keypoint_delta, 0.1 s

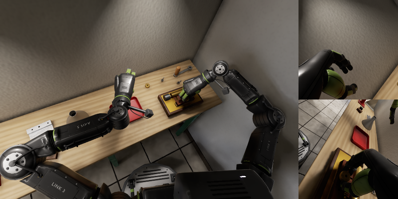R 275 709 415, -3 100 1, -94 -2 -34, 20, tips 15 29 124, 24 65 125, 6 63 125, -10 42 56, -22 42 51. L -24 583 408, 1 76 65, -8 65 -76, 33, tips 15 -23 125, 23 -70 125, 6 -71 125, -10 -40 66, -22 -39 60. Base. Camera 799, 9 87 48, 99 -10 0

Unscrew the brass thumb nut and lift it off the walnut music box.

R497500498489499499520500502t502516495i499492497m500495498r500500500l501499500 L499500500t500500500i500500500m500500500l500500500 B500500500
